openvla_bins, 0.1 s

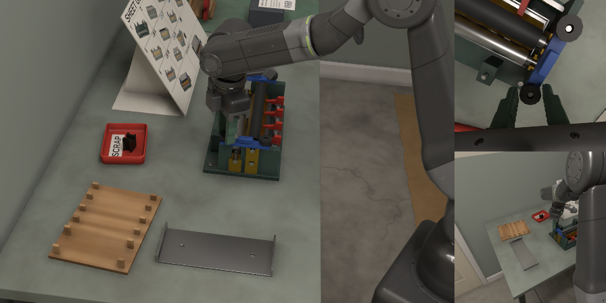R -2 -39 1304, -5 78 63, 43 59 -69, 30. Base. Camera 901, 5 -78 -63

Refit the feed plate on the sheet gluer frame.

128 123 121 128 123 124 163 128 128 128
